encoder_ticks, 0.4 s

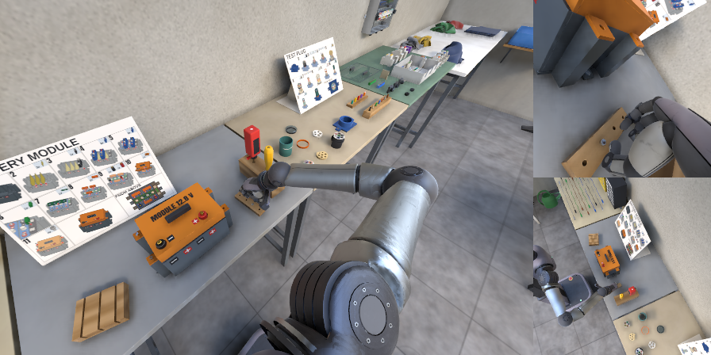R joints 119 98 39 113 -111 -34 14, 427 -348 40, 1 1 -100, 98 18 1, 10, tips 14 23 90, 15 55 91, 5 36 62, -8 34 55. Torso joints 823. Base. Head -48 49. Camera 102 -61 644, 44 -49 -75, -75 -66 0
3397,3159,2494,3330,779,1660,2213,10,14,23,90,15,55,91,5,36,62,-8,34,55,823,0,0,2048,1498,2600

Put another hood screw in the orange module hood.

3397,3152,2491,3327,779,1663,2217,10,15,23,90,15,55,91,5,36,62,-8,34,55,823,0,0,2048,1499,2599
